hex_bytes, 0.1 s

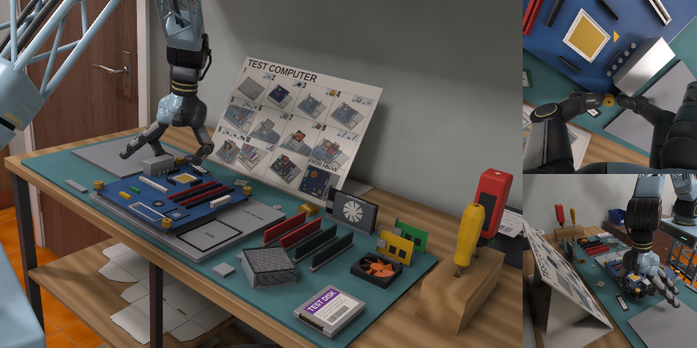R -168 473 1155, -7 100 1, -100 -7 6, 22, tips 0 -23 158, 30 125 157, 0 21 160, -30 125 157. Base. Camera 514, 3 39 92, 100 -8 0

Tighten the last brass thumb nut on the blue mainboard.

800800800800800800DA6800800800800800800800800800800800800800800800
